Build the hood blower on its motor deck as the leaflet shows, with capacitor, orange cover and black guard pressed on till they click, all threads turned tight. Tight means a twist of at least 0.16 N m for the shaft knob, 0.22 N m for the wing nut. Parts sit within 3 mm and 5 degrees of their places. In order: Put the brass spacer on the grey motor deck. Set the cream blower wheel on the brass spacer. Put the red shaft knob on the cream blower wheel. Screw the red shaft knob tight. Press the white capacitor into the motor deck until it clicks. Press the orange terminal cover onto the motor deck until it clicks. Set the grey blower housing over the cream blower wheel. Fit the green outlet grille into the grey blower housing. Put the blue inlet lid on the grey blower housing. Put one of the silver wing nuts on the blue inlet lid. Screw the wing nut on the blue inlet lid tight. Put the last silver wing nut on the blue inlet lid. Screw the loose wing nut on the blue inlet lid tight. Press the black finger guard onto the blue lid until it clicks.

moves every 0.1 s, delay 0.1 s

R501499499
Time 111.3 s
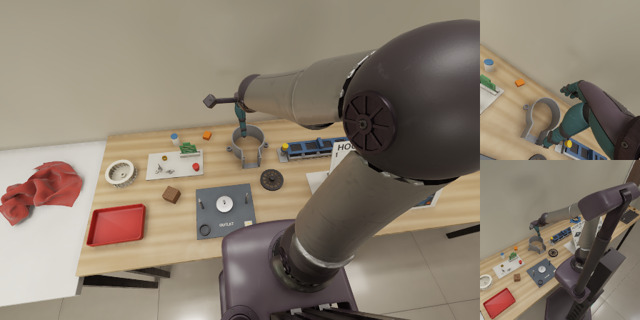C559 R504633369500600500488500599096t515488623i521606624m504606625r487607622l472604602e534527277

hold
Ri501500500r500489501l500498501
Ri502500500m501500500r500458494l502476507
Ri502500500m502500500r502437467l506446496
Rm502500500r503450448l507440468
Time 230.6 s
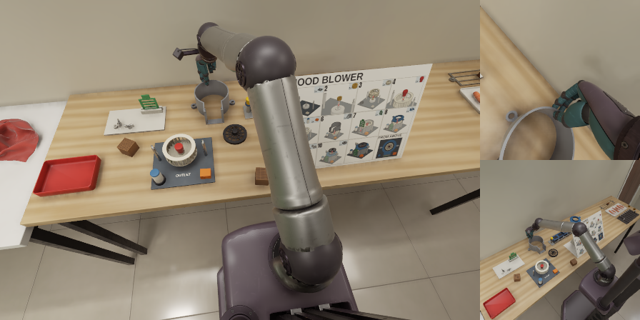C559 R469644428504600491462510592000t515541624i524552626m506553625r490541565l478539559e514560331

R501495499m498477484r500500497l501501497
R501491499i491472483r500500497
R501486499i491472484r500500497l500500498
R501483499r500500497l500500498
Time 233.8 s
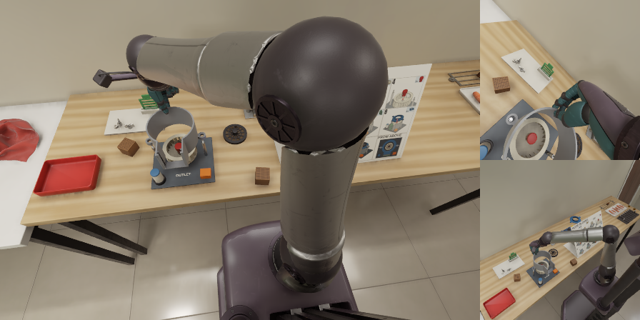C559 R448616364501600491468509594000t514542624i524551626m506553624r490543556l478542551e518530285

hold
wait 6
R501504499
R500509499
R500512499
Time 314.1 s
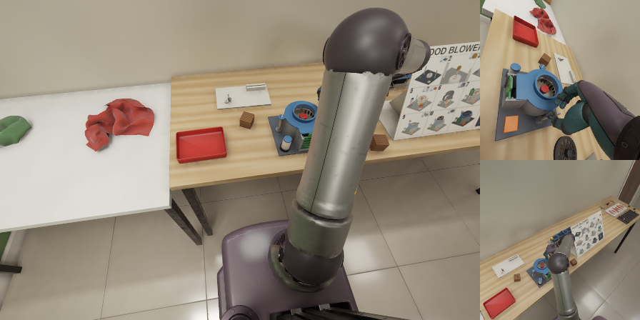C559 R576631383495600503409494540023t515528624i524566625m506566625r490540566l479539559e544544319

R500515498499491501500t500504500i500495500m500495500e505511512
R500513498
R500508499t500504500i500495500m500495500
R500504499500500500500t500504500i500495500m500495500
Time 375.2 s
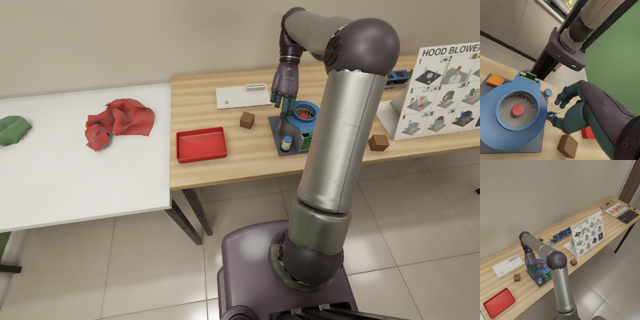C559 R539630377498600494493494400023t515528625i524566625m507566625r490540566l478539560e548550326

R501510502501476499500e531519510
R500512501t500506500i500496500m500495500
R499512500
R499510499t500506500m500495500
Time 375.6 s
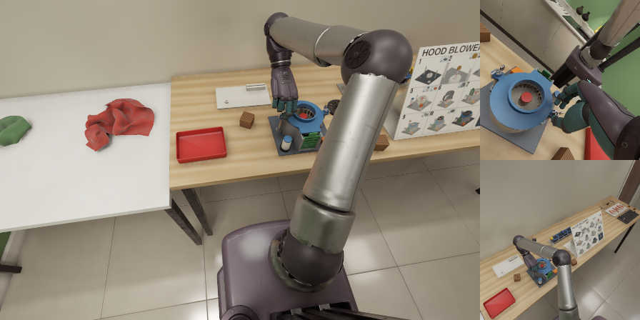C559 R539633378501600494521494403018t515531625i524564625m507563626r490540566l478539560e557556329

Rt500504500i500496500m500495500
hold
Rt499500499i500496500m500500499
Rt501512496i499497499m499494497r500500499l500500499
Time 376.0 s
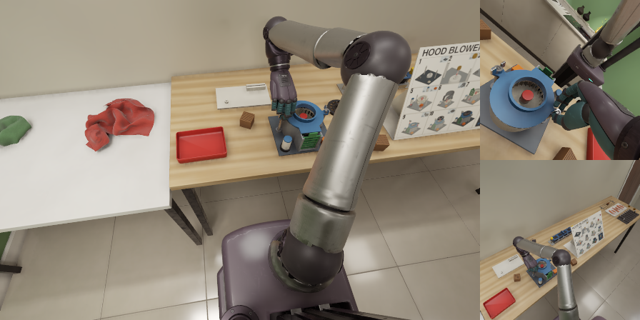C559 R539635378501600494522494403011t516534625i524560625m507559626r490540566l478539560e558557330

Rt502525490i498491496m499488494r500500497l501500497
Rt503532485i498488494m499484492
R500499498500508500500t503530486i499491496r500500497l501501497
R501499497500521500500t502528487i499495498m499484492r500500497l501500497
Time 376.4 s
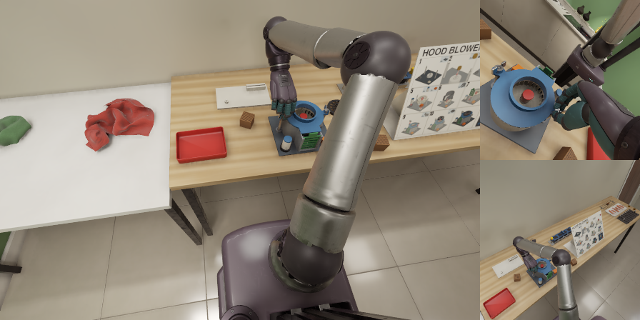C559 R539635378501600494521494402003t517538624i522553622m507559625r490540563l479539557e558557329

R501499496500539500500r500500497l500500498
R501500496500556500500t500526488i499497499m498485493r500500497l500500498
R500500495500568500500t500523490i500499500m498487495r500501497l500500498
R500500495499574501500t499520491m499489495l500501498
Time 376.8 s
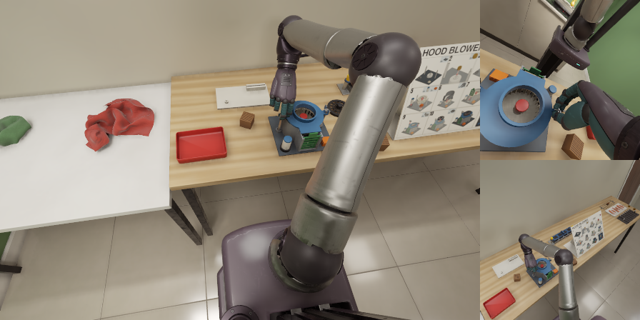C559 R539635377499600495478495403003t517538624i522553623m506559625r490540560l479540554e561557328

R498499495499575501500t499518493i500499500r500501498l500501498
R498499496500576501500t498516494i500501500m500490496r500501498
R497499496500576501500t498515494m499491496l500501499
R496499497500576501500t498515494i500502500r500501499l500501499
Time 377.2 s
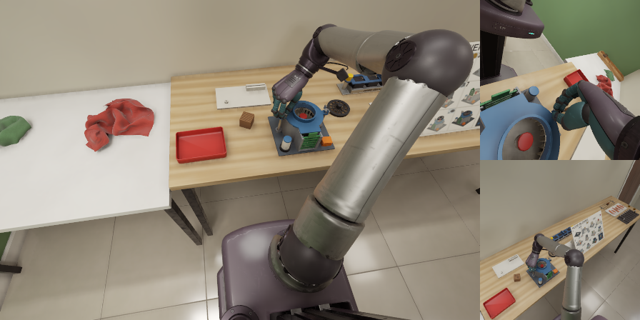C559 R539635377495600498408495461005t516537624i523554623m506559625r490541557l478541552e568547313

R496500498500576501500m499490495r499501499
R495500499500576501500t499519493i500499500m500489495r499501499
R495499499500576500500t500524490i499494498m500487494r500502499
R496499500501576500500t501527488i499493498m499486493
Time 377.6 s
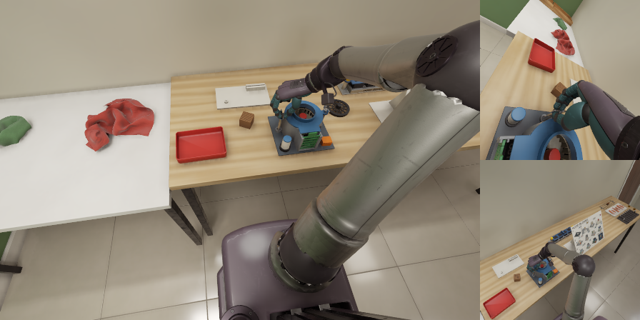C559 R538635377494600502406494534005t516536624i523554623m506558625r490542556l478542551e564538300

R497500500501568500500t500527488i499496498r500501500
R498500500501557500500t500525490i500499500m499488494
R499500501501547500500t499523490
R499500501500541500500t499521491i500499500
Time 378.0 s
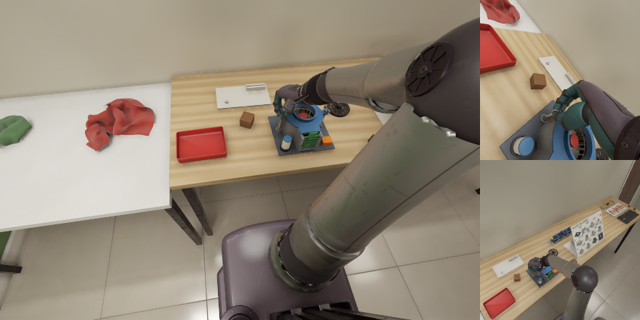C559 R537636377497600505453494588003t516538624i522552622m505559625r490543556l478542551e551529286

R499500501500534500500t498518493i499500500m501489495
R499499502501526500500t498516494i500501500m501490496
R499499501501520500500t498515494
R499500501501517500500t499515494i500501500
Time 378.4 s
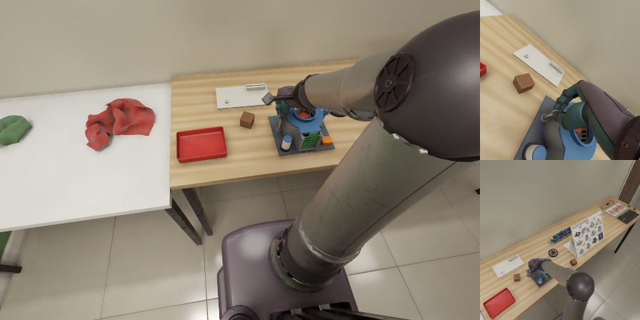C559 R537635377499600505488495599004t515537624i522553623m507560626r490543556l478542551e542527282

R499500501500516500500t499514495i500502501m499489495
R500500501500516500500t500516494i500501500
R500500501500516500500t501518493i500499500m499487494e475501501
R500500501500516499500
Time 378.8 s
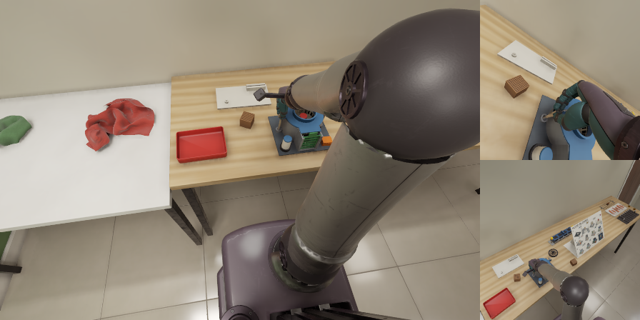C559 R537636378500600505506495600005t514537624i522554623m507560626r490543556l478542551e535527281

R500500501501516499500t502520492i500498499
R500500501500517500500t502519493e470503501
R500500501500522500500i500499500m498487494e466505502
R501500502500527500500e462507503
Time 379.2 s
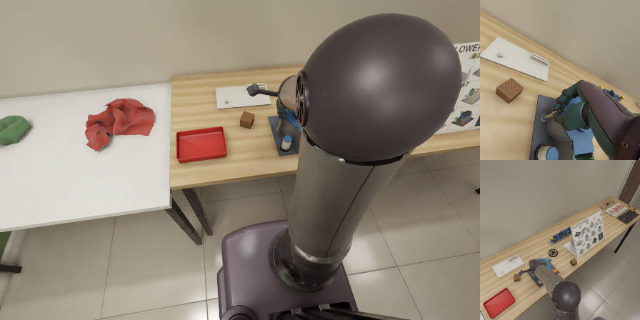C559 R537636378501600505528495596004t514537624i523553622m507560626r490543556l478542551e524528281

R501499502501531499500
R501499502501532499500
R502499502501541499500t501517493e452517511
R503499503500554500500t501516494i500500499
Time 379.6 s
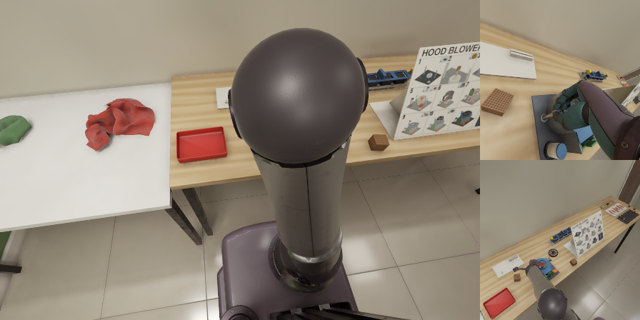C559 R537636378503600505555494583004t515538624i523553623m506560625r490543556l478542551e513531282

R503499503500566500500t500515494m500488494
R503499502500573500500m500489495
R503500501500575499500t499518493m500489495
R504500500500576499500t500522491i499497499m499487493
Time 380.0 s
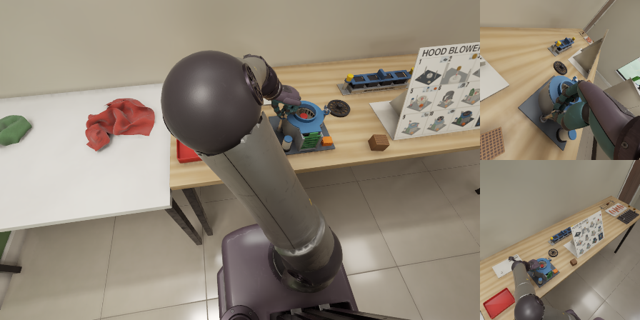C559 R539635379506600501599494516004t515537624i523553622m506559625r490543556l478542551e492544295

R504500499500576500500t501523490m499486493
R504500499500576500500i499497499
R504500498500575501500t501522491
R503500497499575501500
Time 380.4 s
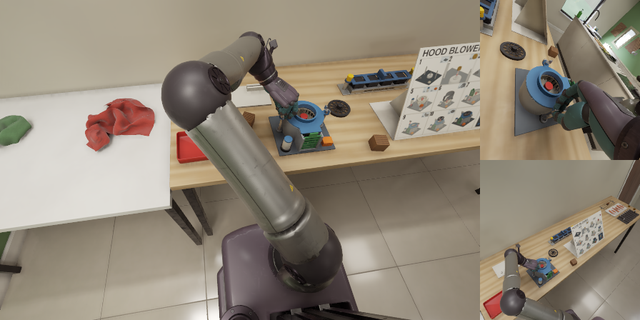C559 R539636379505600497583494445003t516538624i522552622m506559625r490543556l478542551e488556310

R503500496499568501500
R502500496499557501500t500520492
R502499497499540501500t499510497i500499500m500493497
R501497497t499500500i500501500m500501500
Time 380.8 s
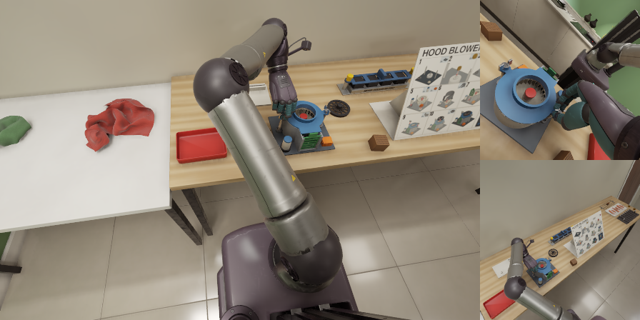C559 R540636378502600494525494403003t516538624i522552622m506559625r490543556l478542551e495566327

R500494498t500498500i500503500m500503500
R500489498t500497499i500505500m500504500
R500485499500493500500t500493499i501510502m500506500r500498502l500499502
R501484500500481500500t499493500m500504500r500498504l500499503
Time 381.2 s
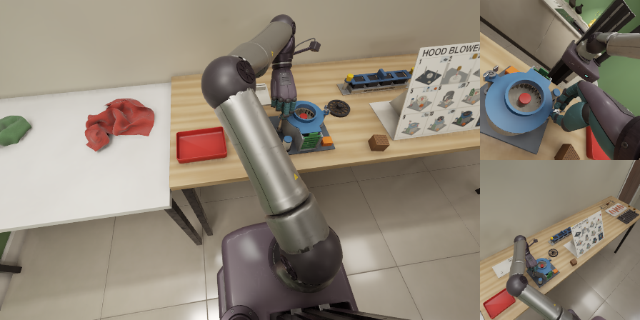C559 R540633378501600494513494401013t516533624i522558622m506564625r490543556l478541551e498566329

R500488501500463500500i501506503r500498507l501497504
R499493500500446500500t500498501i501503502l501499505
R498497500500434500500i501502501
R498498500500427500500r500500502l500500503
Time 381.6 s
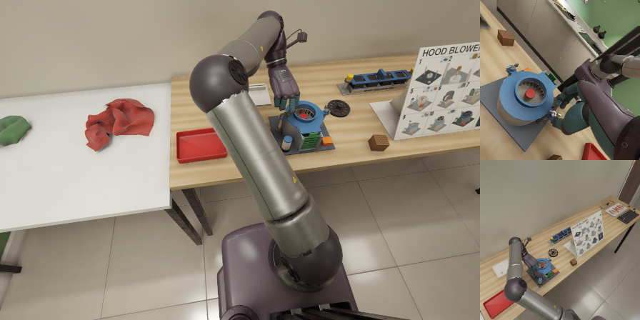C559 R539630378503600495552494415023t515527624i524564625m506566625r490541563l479539556e494562323

R498499500500425500500i500501500r500500502
R498499500500424499500r500500502l500500502
R498499499500425499500
R498500499500425499500
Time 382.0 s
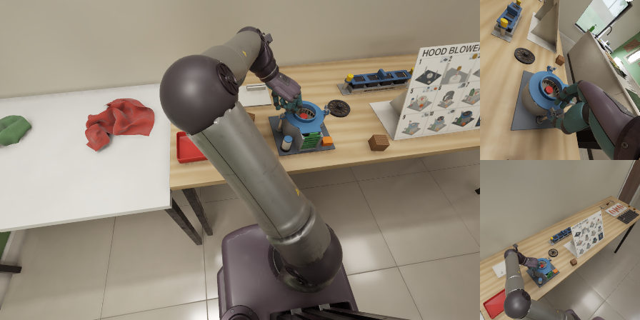C559 R539630379505600498598494482023t515527625i524565625m506566625r490541565l478539559e490550304

R498500498500425500500
R498501497501424500500
R497501496501432500500
R498500496501445500500
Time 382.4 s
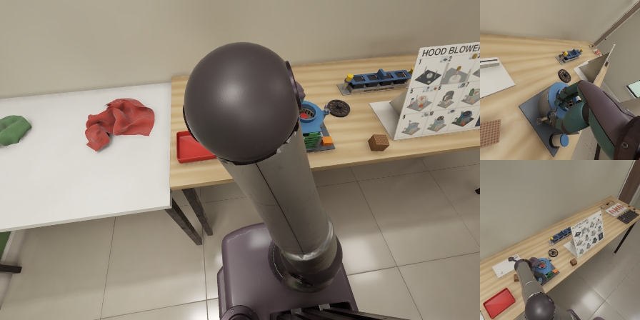C559 R538630379505600503579494561023t515527625i524565625m506566625r490541566l478539560e503535285

R498500497501457500500
R500500498501464501500
R500500498500468501500
R501499498500472501500
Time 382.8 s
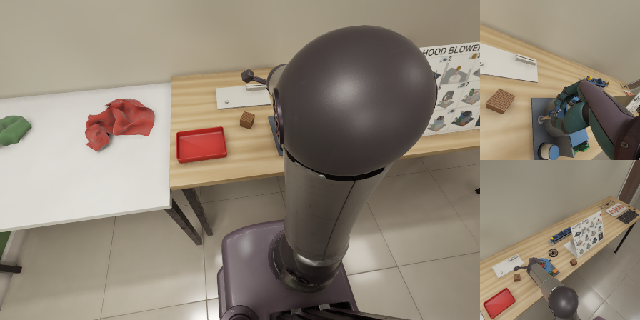C559 R537630378503600505538494592023t515527625i524565625m506566625r490541566l478539560e521528278

R502498498501475500500
R502498498501478500500
R502499498501479500500
R502499498500479500500
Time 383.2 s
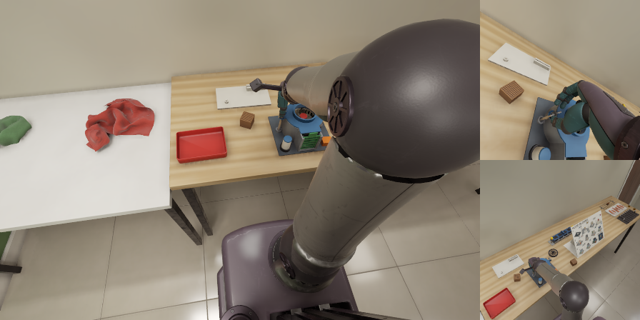C559 R537630378501600506511494599023t515527625i524565625m506566625r490541566l478539560e531527277

R501499499500479500500
R501499499500477500500
R501499499500473500500
R501499499501468500500
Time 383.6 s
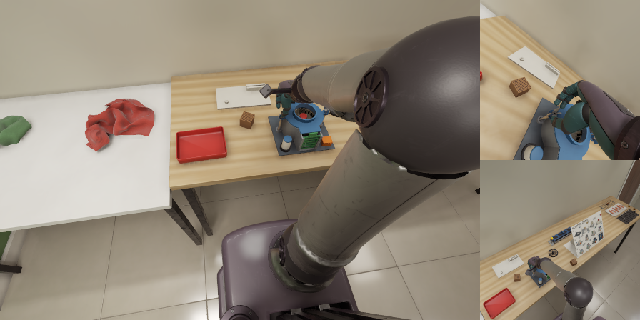C559 R537630377500600505483495598023t515527625i524565625m506566625r490541566l478539560e538527278

R501498499501464501500
R501499499501459501500
R502499499501448501500
R503499498501437500500
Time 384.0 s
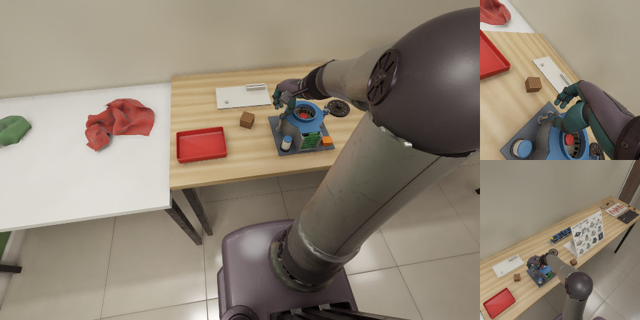C559 R537630377497600505448494585023t515527625i524565625m506566625r490541566l478539560e541528282

R504499498500430500500
R504500498500426500500e525525559
R504501498499425500500
R505501499499425500500
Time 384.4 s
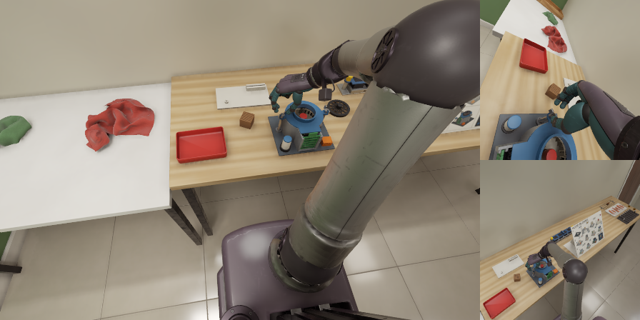C559 R537630377494600502403494524023t515527625i524565625m506566625r490541566l478539560e549533298

R504501500499425500500
R504500500499425500500
R503500501499425499500
R502500502500425499500
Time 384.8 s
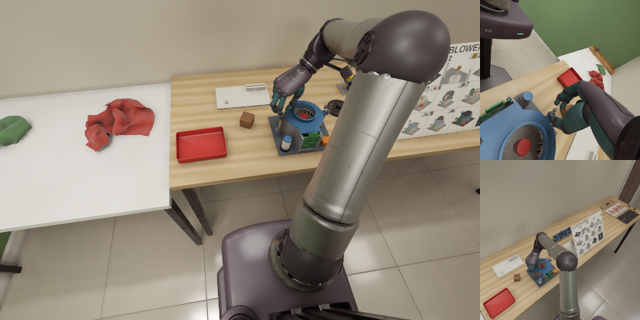C559 R539630377494600497418493443023t515527625i524565625m506566625r490541566l478539560e554543315

R501500502500425499500e478521530
R500501502500428499500e480514521
R499503502499439498500e500514515
R499505502500452498500e525519513
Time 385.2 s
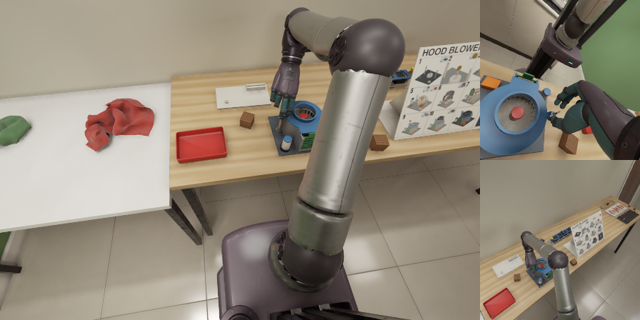C559 R539630377497600494487494401023t515527625i524565625m506566625r490541566l478539560e550550325

R501510502500470498500e531520511
R501512501501484499500t500506500i500495500m500495500e522515508
R500512500
R499511499t500506500i500495500m500495500
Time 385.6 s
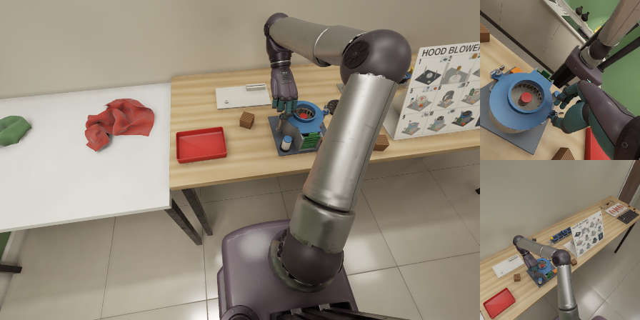C559 R539633378501600493522493403018t515530625i524563625m506563625r490541566l478539560e557556329

hold
Rt501512496i499494498m500495498r500500499l501500499
Rt502525490i498488496m500489495r500500497l501500497
Rt502523490i498490496
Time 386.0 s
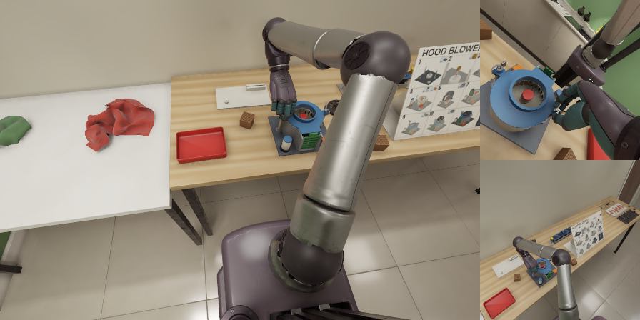C559 R539636378501600494522494403007t516536624i523556624m506559625r490541565l479539559e558557330

Rt502524489i499493497m499488494r500500497l501500497
Rt502526488i499493497m499486493r500500497l501500498
Rt502528486i498492496m499485492l500500498
R500499498500501500500t501526488i498494497m500486493r500500497l500500498
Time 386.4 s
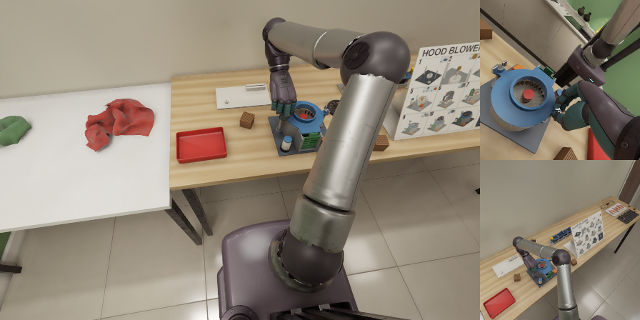C559 R539636378501600494522494403002t518538623i523552623m505559624r490540561l479539555e558557330

R500499497500510500500t500523489m500487493l500500498
R500499497500523500500t499522490i499495498m500488494r500501497l500501498
R501499496500542500500t499521490i500496498l500501498
R501499496500558500500t499520491i500496499m500489495
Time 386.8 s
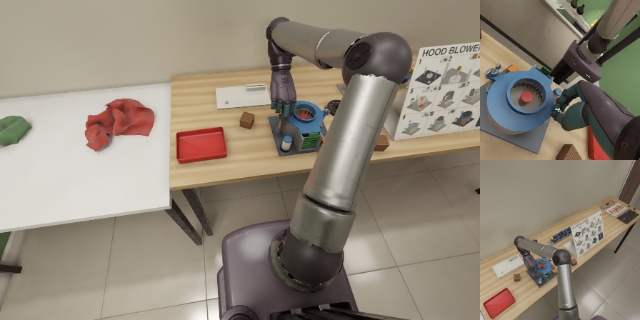C559 R539636378501600494509494401003t517538623i522553623m506559624r490541558l479540553e559557329

R500499495500569500500i500497499r500501498l500501499
R499499495500574501500l500501499
R498499495500575501500t499519492i499498499r499501499
R497499496500576501500i499499499m499489495r499501499
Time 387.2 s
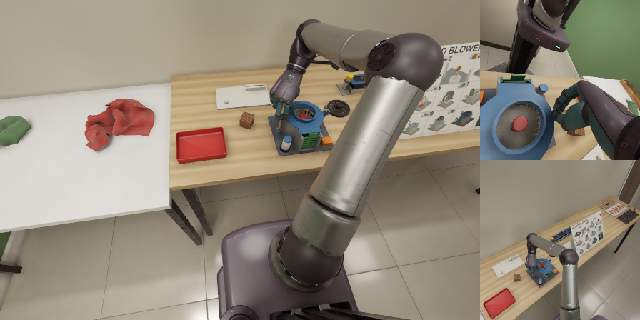C559 R539636377496600496431495428003t516537623i523552623m507559625r490542556l478541551e567552321

R497499496500576501500
R496499497500576501500
R495499498500576501500t501522491i500497499m499488494
R495499499500576501500t501523490m499487493
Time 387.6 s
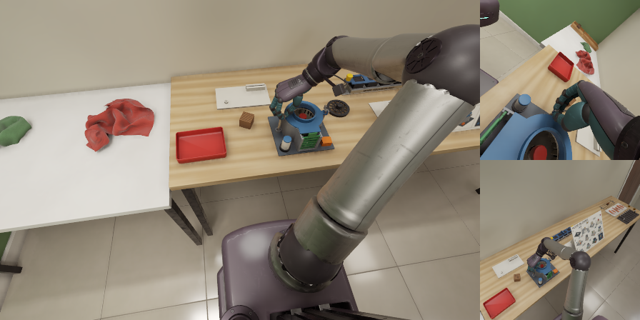C559 R538636377494600500400494494004t516537623i522552622m506559625r490543556l478541551e568544308

R495499500500576501500
R496499501501576500500
R497499501501567500500
R498499501501556500500
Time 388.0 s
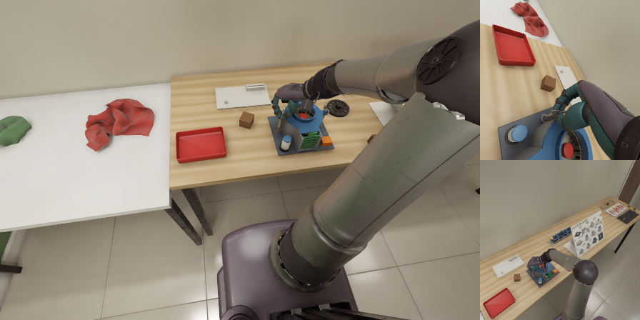C559 R537636377496600504429494571003t516537623i523551622m506558624r490543556l478541551e558533292

R498499501501547500500
R499500501500541500500i499499500m499488494
R499499501501533499500
R499499501501525500500
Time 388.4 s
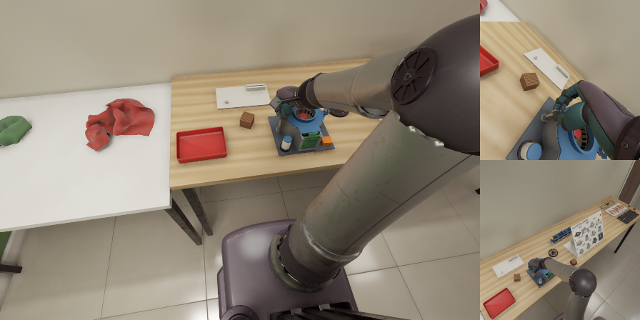C559 R537636377499600505475495597003t516538623i523552623m506559624r490543556l478541551e547528283

R499499501501519500500
R500499501501516500500i500497499m500487494
R500499501500516500500
R500499501500516500500e476501499
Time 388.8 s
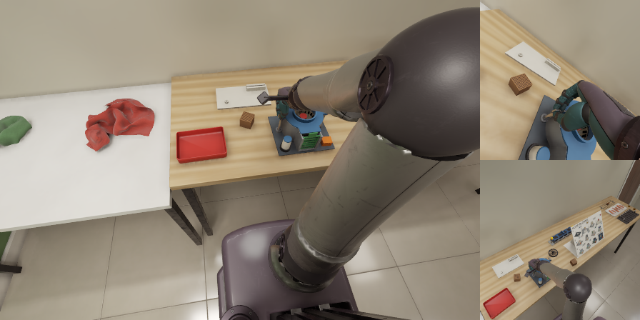C559 R537636377500600506497494600003t516538623i523552623m505559624r490543556l478541551e539527282

R500499501500516500500t500521491
R500499501501515500500
R500499501501515500500t500520492i499499499
R500500501501516500500e471503501
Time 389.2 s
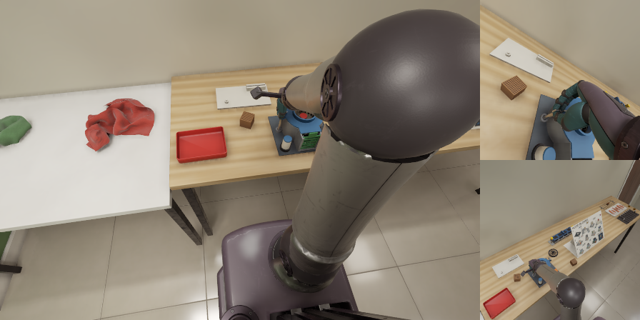C559 R537636378501600505516494599003t516538623i523552623m506560624r490543556l478541551e529528281

R500500502500521500500e465505502
R501499502500526500500e460508503
R501499502500530499500t500521491i500497499m500486493
R501499502501532499500t500522491m500485493e453513504
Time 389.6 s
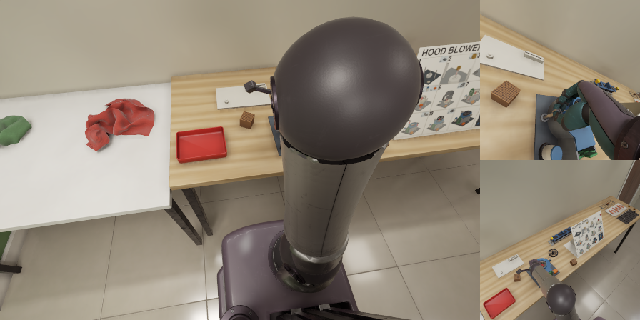C559 R537636378502600505537495593003t516538623i522552623m506560624r490543556l478541551e521529282

R501499502501537499500t500523490
R502499503501550500500t501522490
R503499503501563500500t501521491i499499500m498485493
R503499502501571500500
